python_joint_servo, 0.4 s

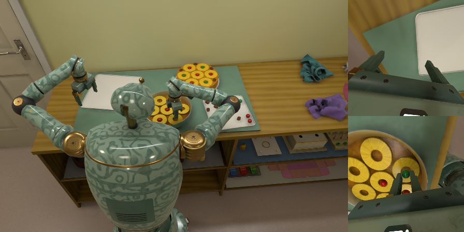R joints 104 43 -75 124 -131 129 108, 451 -161 65, -1 -1 -100, -95 -30 2, 21. L joints 137 62 -96 111 -117 129 66, 486 307 167, 0 1 -100, 89 -46 0, 110. Torso joints 148. Base. Camera -464 -189 1078, 67 3 -75, 2 -100 -2
right.servo_j([1.820, 0.747, -1.305, 2.168, -2.290, 2.245, 1.884])
right.gripper.move(0.021)
left.servo_j([2.396, 1.081, -1.681, 1.938, -2.047, 2.258, 1.158])
left.gripper.move(0.110)
torso.move(0.148)
base.move(0.000, 0.000, 0.000)

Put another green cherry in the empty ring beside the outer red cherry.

right.servo_j([1.798, 0.746, -1.313, 2.173, -2.305, 2.228, 1.896])
right.gripper.move(0.020)
